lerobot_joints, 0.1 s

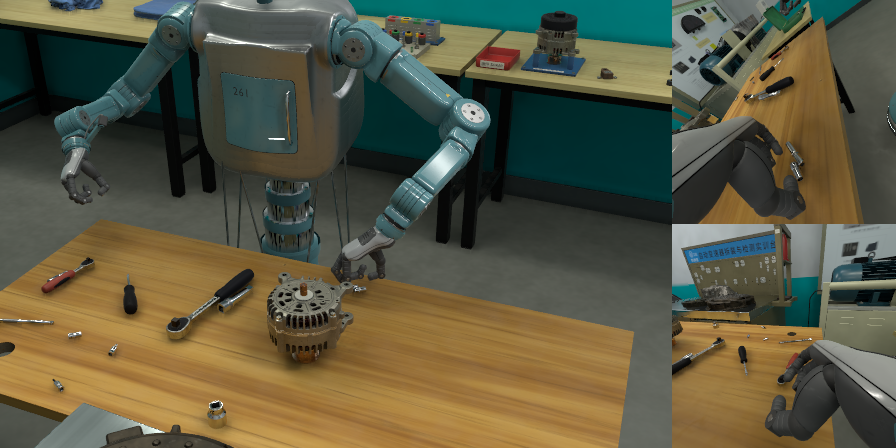R joints -5 43 7 115 71 -51 25, 442 -276 116, 7 69 -72, 100 -9 0, 13, tips 17 27 106, 17 67 107, 6 43 74. L joints 10 61 -17 96 88 -53 -53, 421 370 25, 0 0 -100, -59 81 0, 21, tips 17 -22 107, 17 -73 108, 6 -44 74. Torso joints 288. Base. Camera 1755 866 958, -81 -33 -48, -38 93 -1
{"right_j1.pos": -5.2, "right_j2.pos": 43.4, "right_j3.pos": 7.4, "right_j4.pos": 115.2, "right_j5.pos": 71.2, "right_j6.pos": -50.8, "right_j7.pos": 25.2, "right_grip.pos": 14, "right_thumb_x.pos": 16.6, "right_thumb_y.pos": 27.0, "right_thumb_z.pos": 106.4, "right_index_x.pos": 17.4, "right_index_y.pos": 66.8, "right_index_z.pos": 107.5, "right_middle_x.pos": 6.2, "right_middle_y.pos": 43.4, "right_middle_z.pos": 74.5, "left_j1.pos": 9.5, "left_j2.pos": 61.3, "left_j3.pos": -17.0, "left_j4.pos": 95.7, "left_j5.pos": 88.4, "left_j6.pos": -53.3, "left_j7.pos": -52.5, "left_grip.pos": 22, "left_thumb_x.pos": 16.6, "left_thumb_y.pos": -21.7, "left_thumb_z.pos": 106.7, "left_index_x.pos": 16.7, "left_index_y.pos": -72.7, "left_index_z.pos": 107.6, "left_middle_x.pos": 6.3, "left_middle_y.pos": -43.5, "left_middle_z.pos": 74.4, "t1.pos": 288.2, "forward.pos": 0.0, "left.pos": 0.0, "turn_left.pos": 0.0}

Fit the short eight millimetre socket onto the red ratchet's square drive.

{"right_j1.pos": -5.3, "right_j2.pos": 43.3, "right_j3.pos": 7.4, "right_j4.pos": 115.2, "right_j5.pos": 71.2, "right_j6.pos": -50.8, "right_j7.pos": 25.2, "right_grip.pos": 14, "right_thumb_x.pos": 16.7, "right_thumb_y.pos": 26.9, "right_thumb_z.pos": 106.4, "right_index_x.pos": 17.1, "right_index_y.pos": 66.5, "right_index_z.pos": 108.0, "right_middle_x.pos": 6.1, "right_middle_y.pos": 43.4, "right_middle_z.pos": 74.9, "left_j1.pos": 8.1, "left_j2.pos": 61.4, "left_j3.pos": -16.6, "left_j4.pos": 96.3, "left_j5.pos": 87.0, "left_j6.pos": -51.2, "left_j7.pos": -49.8, "left_grip.pos": 23, "left_thumb_x.pos": 16.3, "left_thumb_y.pos": -21.2, "left_thumb_z.pos": 106.9, "left_index_x.pos": 17.2, "left_index_y.pos": -72.0, "left_index_z.pos": 107.8, "left_middle_x.pos": 6.3, "left_middle_y.pos": -43.5, "left_middle_z.pos": 74.5, "t1.pos": 288.2, "forward.pos": -0.1, "left.pos": 0.1, "turn_left.pos": 0.0}
